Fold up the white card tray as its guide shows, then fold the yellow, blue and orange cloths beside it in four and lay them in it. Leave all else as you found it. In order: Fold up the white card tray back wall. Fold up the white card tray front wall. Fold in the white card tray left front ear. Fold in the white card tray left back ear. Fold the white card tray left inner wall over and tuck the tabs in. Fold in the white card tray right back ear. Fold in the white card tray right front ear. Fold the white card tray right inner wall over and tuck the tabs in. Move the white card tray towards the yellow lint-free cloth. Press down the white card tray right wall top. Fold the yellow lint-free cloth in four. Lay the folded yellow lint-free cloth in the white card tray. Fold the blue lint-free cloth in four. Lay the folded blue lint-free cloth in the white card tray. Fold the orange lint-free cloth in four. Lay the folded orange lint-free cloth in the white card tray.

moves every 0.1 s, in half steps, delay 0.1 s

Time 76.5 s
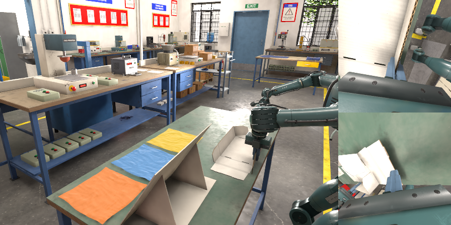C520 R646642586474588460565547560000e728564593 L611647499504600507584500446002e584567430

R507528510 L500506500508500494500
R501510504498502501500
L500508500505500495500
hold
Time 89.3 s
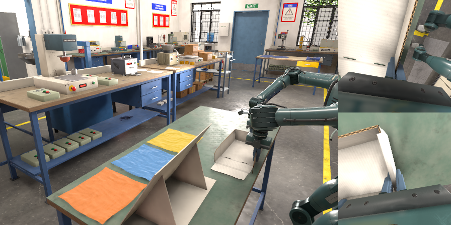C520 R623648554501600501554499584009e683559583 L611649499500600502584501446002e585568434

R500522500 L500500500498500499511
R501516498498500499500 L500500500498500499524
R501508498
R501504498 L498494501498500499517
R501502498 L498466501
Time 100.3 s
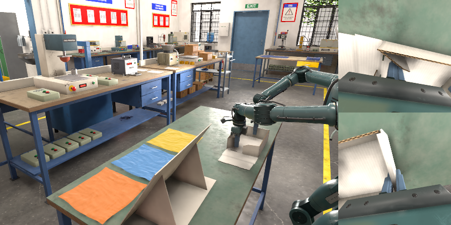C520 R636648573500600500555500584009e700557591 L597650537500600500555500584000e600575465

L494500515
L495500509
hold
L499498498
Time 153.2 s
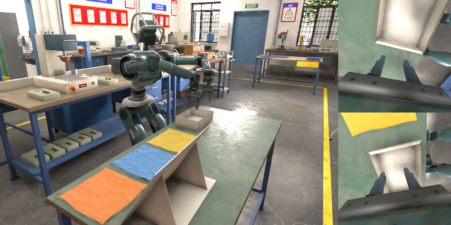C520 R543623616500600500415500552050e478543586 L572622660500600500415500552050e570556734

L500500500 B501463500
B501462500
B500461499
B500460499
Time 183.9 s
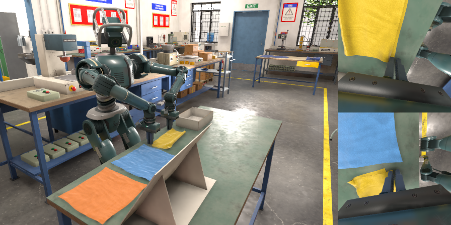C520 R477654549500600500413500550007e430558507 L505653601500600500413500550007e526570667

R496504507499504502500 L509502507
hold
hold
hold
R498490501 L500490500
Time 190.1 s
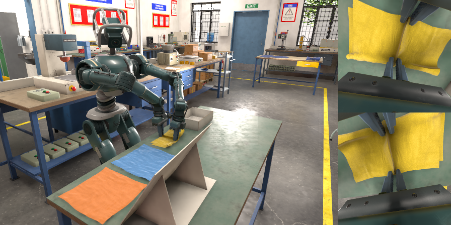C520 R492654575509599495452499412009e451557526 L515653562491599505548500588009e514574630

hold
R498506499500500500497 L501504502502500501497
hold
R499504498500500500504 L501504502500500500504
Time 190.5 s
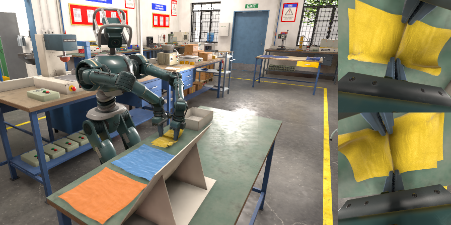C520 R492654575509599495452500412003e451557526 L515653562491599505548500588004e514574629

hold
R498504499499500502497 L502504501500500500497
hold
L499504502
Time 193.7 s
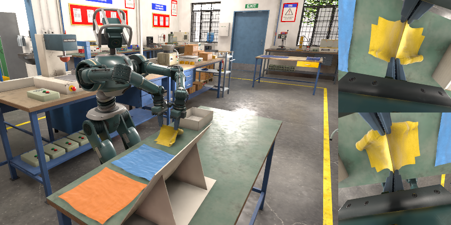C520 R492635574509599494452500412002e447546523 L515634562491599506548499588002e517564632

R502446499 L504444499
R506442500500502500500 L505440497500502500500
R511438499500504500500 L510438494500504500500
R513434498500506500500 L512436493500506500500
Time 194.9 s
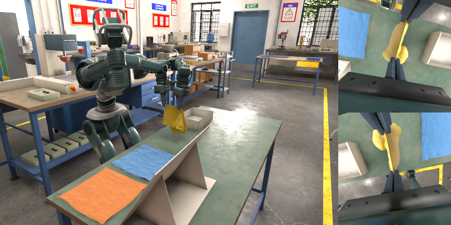C520 R497604574509599494447500415002e442531524 L519603560491599506554499584002e515549631

hold
hold
hold
hold
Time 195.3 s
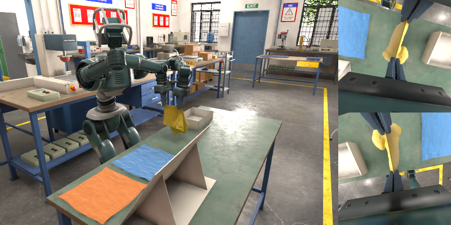C520 R497604574509599494447500415002e442531524 L519603560491599506553499585002e515549631

hold
hold
hold
hold
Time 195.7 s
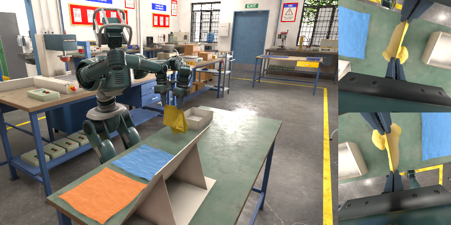C520 R497604574509599494447500415002e442531524 L519603560491599506553500585002e515549631

hold
hold
R501526502 L501526502
R505554505 L505554505
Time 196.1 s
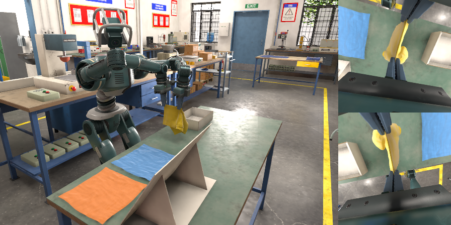C520 R497604574509599494447500415002e442531524 L519603560491599506553500585002e515549631

R507574510 L509574513
R510576515 L510576515
R512566522e529532523 L513566520498500499500e511528520
R514552525e526526524 L514552523e510518522
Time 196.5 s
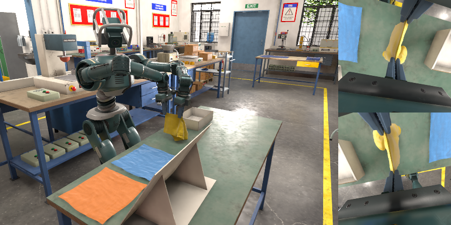C520 R499620576509599494447499415002e447538525 L521619563491599506553500585002e517556633

R510530515e517518515 L508530515
R503510505e503504503 L503510505
R498500499502500501500
hold
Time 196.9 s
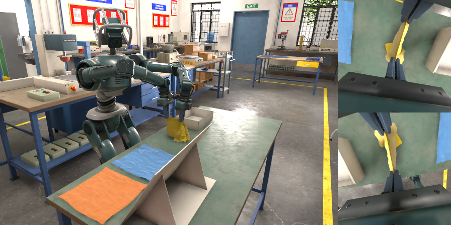C520 R501625579509599494447500415002e451542529 L522624565491599505553500585002e519559636

hold
L500500500
hold
hold
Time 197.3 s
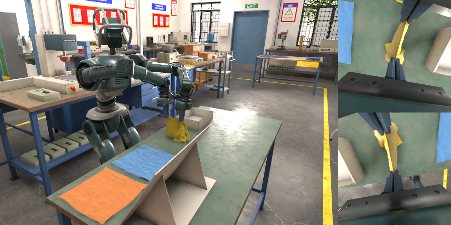C520 R500625579509599495447500415002e450542529 L522624565491599506553500585002e519559636

hold
B500502500
B500506500
B500511500
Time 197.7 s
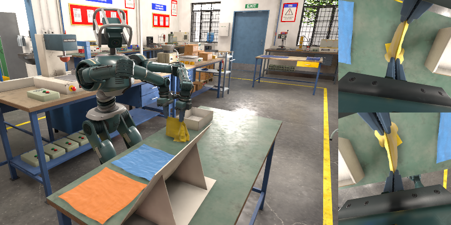C520 R501625579509599495447500415002e450542529 L522624566491599506553500585002e519559636

R501500502 B500516500
B500521500
B500525500
B500529500
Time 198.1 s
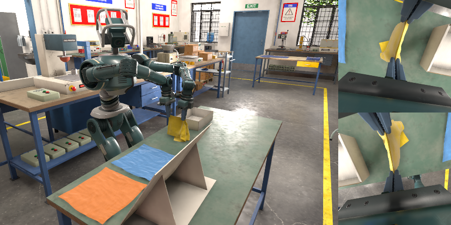C520 R505625586509599495447500415002e454542534 L526624572491599506553500585002e522559641

B500532500
B500534500
B500536500
B500537500
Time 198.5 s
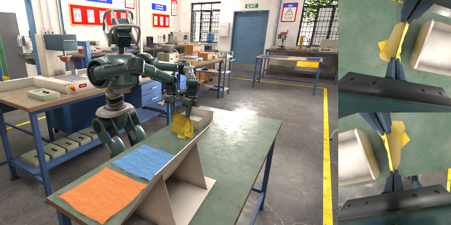C520 R512625598509599495447500415002e461542546 L534624584491599506553500585002e529559653

B500537500
B500537500
B500536500
B500535500
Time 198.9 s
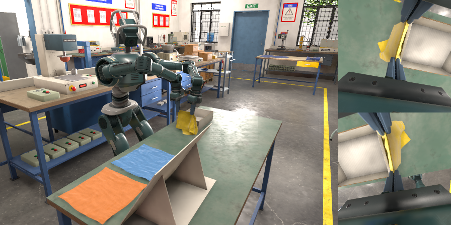C520 R520625611509599494447500415002e469542559 L542624597491599506553500585002e538559666

B500532500
B500529500
B500525500
B500521500
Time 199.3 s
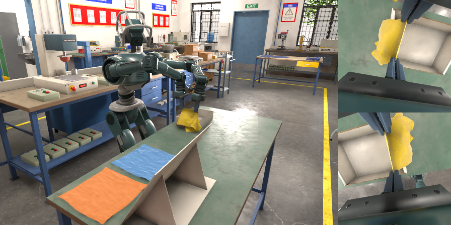C520 R528625623509599494447500415002e477542571 L549624609491599505553500585002e545559678

B500516500
B500512500
B500507500
hold
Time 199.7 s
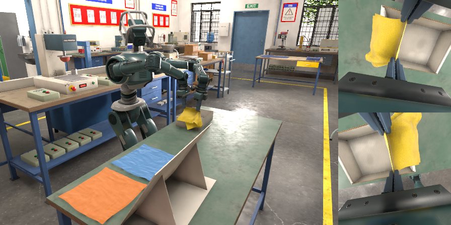C520 R531625628509599494447500415002e481542578 L553624614491599505553500585002e549559685

hold
hold
hold
hold
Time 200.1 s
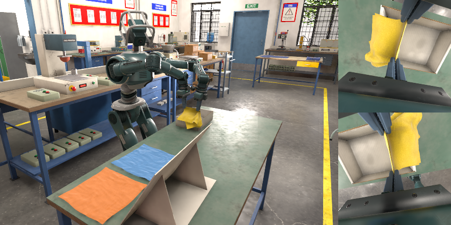C520 R531625628509599495447500415002e481542578 L553624614491599506553500585002e549559685

hold
R498476493 L498476493
R495452488 L495452488
R493438479497500495500 L493434479497500495500
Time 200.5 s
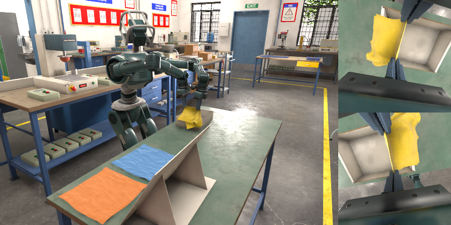C520 R531622627509599495447500415002e480541578 L553621614491599505553500585002e549558685

R491438473493500490500 L491428473494500490500
R492442462490500483500 L492422462490500483500e487450488
R494450455487500480500 L492426456486500477500e485448485
R505466452484500475500 L500440454484500475500
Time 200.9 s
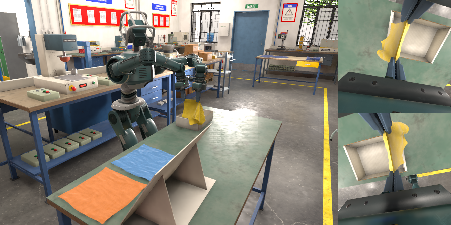C520 R529609621518598489447501415002e474533573 L551605607501600500553500585002e547550682

R516482452483500472500 L510454457483500472500
R521492454483502472500 L513464460483500472500
R523494457483502472500 L513468462483500472500
R523496457483500472500 L511470462483500472500
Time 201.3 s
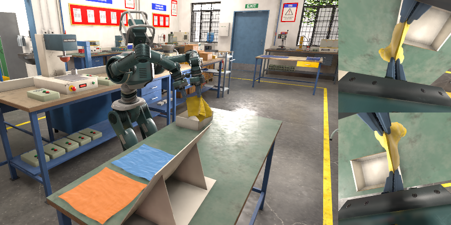C520 R532605611537590477447500415002e467527570 L552595598520597488553500585002e544542680

R521500456483500472500 L511474462483500472500
R521504454483500472500e493500494 L510480463483500470500
R521508456483500472500e497506495 L506484464483500472500
R521512456483500470500 L506488464481500472500e487484488
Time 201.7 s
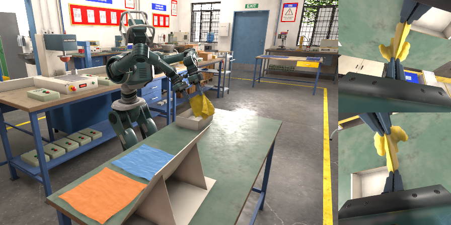C520 R537605601554577466447500415002e465527568 L554590590540588476553499585002e542539678

R521516456483500470500 L505494466481500472500
R521518454483500472500 L504500466483500470500
R523520457483500472500 L503504468483500470500
R523522455483500470500 L503506468483500472500
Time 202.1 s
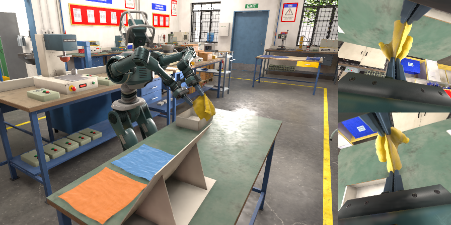C520 R541609591568560458447501415002e466532566 L555589583557574465553499585002e539537675

R520524458483500472500 L500508471484500475500
R512516474490500483500 L499506481490500485500
hold
hold
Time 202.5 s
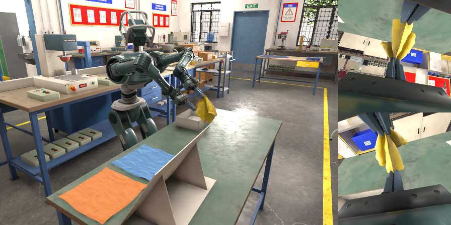C520 R544613585577544453447501415002e467540564 L555590577567562459553499585002e536538671

L500500500500500500500
L500500500
hold
hold
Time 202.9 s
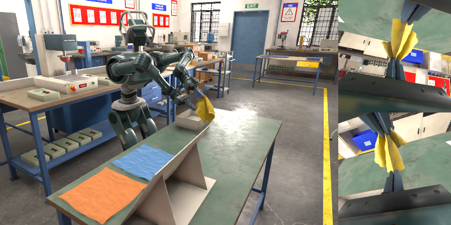C520 R544613585577544453447501415002e467540564 L555590578567562459553499585002e536538671

hold
hold
hold
hold
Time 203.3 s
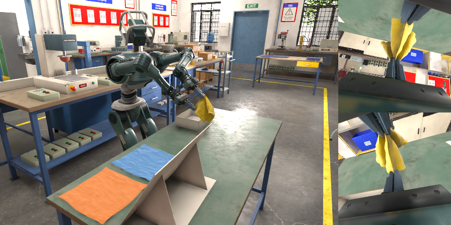C520 R544613585577544453447501415002e467540564 L555590578567562459553499585002e536538671

hold
hold
hold
hold
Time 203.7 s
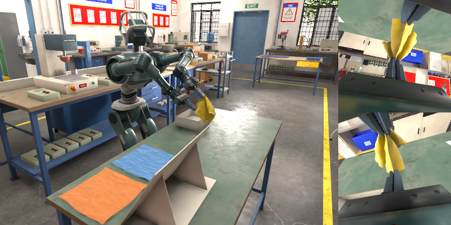C520 R544613585577544453447501415002e467540564 L555590578567562459553499585002e536538671

hold
hold
hold
hold
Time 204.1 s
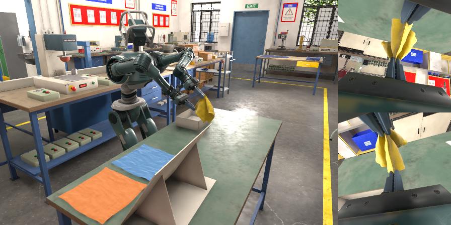C520 R544613585577544453447501415002e467540564 L555590578567562459553499585002e536538671

hold
hold
hold
R484480506505500512500 L493488502507500510500
R467462513512500522500 L484476506514500523500
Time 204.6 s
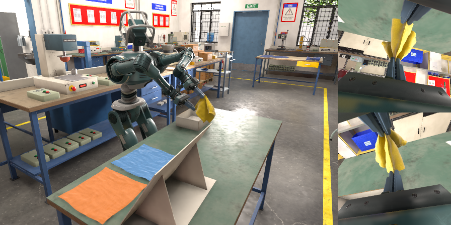C520 R544613585577544453447501415002e467540564 L555590578567562459553499585002e536538671

R459452520517500528500 L479468509517500528500
R461454520517500528500 L479470509517500528500
R461454520517500530500 L479474507517500528500
R461454520517500530500 L477476508517500528500
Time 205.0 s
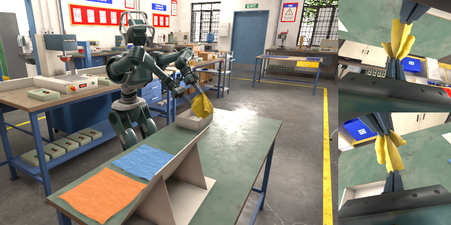C520 R537604588567562459447501415002e459528563 L552585579555577467553499585002e535536671

R461454520515500527500 L474476509517500528500
R461456520515500527500e461458506 L474476511515500527500e483492487
R460456518517500528500 L474478511517500528500e480492484
R460454518517502528500 L474478511517500528500
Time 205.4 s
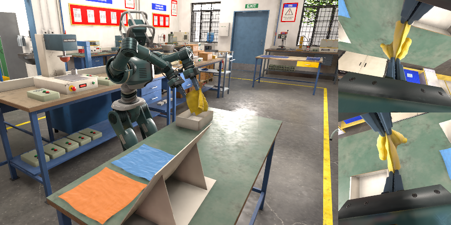C520 R529594593553578467447500415002e450518564 L546579581538590477553499585002e533535668

R460456518517502530500 L470480512517500528500
R461456520517500530500 L471482515517500528500
R460454522517500528500 L469480514515500527500
R462458518516500525500 L470482512516500525520
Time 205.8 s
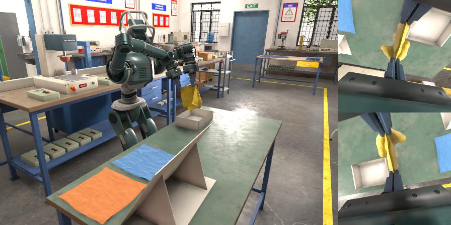C520 R520584597535591478447500415002e444514564 L540575584518598489553500585002e528535663

R476474512510500517500 L481486507510500515500
R491492504504500507500 L495492503505500505530
L501490502
L501486502500498500514
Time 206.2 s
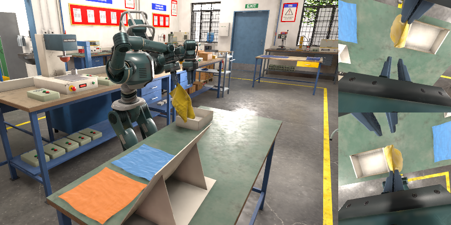C520 R515578599524596486447500415002e442513563 L536572586506600497553500585023e523535660

L510488507501488502500
L521494512502476507504
R502500501 L529498516504470509500
L527498520504470507500
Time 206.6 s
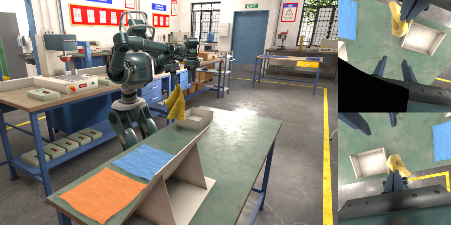C520 R515578599523596486447500415002e442513563 L539569587504600498546500589041e522534659

L522500531503468505500
L520502547501462502500e565490558
L521504556500460500500
L520506555501462498500
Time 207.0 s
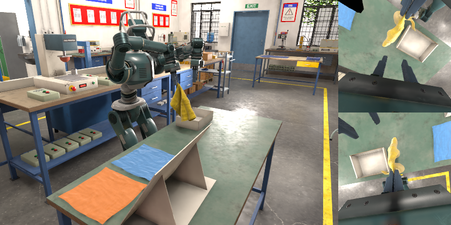C520 R515578599524596486447500415002e442513563 L544570594500600500522500597041e529534665

L516506552500462500500
L516506552500462500500
L518504555502462501500
L517504551502464501500e527494551
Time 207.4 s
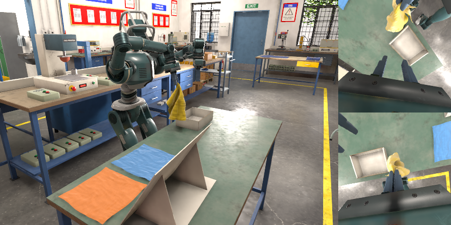C520 R515578599524596486447500415002e442513563 L548571605500600499494501600041e540533678

L510502530500476500500
L503500511
hold
hold
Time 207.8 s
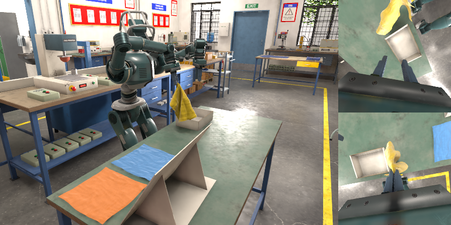C520 R515578599523596486447500415002e442513563 L550571613500600499476501597041e544533686

hold
hold
L501502498
hold
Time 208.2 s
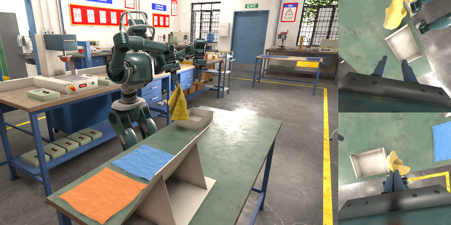C520 R515578599524596486447500415002e442513563 L550571613500600500476500597041e544533686

L501500498
hold
hold
hold
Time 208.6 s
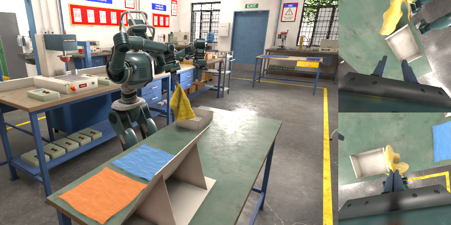C520 R515578599524596486447500415002e442513563 L550572612500600500477500597041e544533685

hold
hold
hold
hold
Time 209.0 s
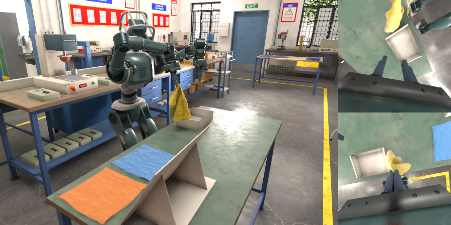C520 R515578599524596486447500415002e442513563 L550572612500600500477500597041e544533685

hold
hold
hold
hold
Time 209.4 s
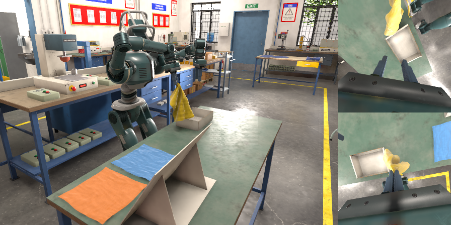C520 R515578599524596486447500415002e442513563 L550572612500600500477500597041e544533685

hold
hold
hold
hold
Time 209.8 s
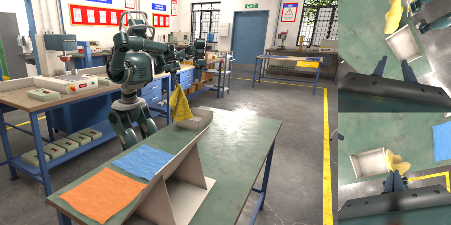C520 R515578599524596486447500415002e442513563 L550572612500600500477500597041e544533685

hold
hold
hold
hold
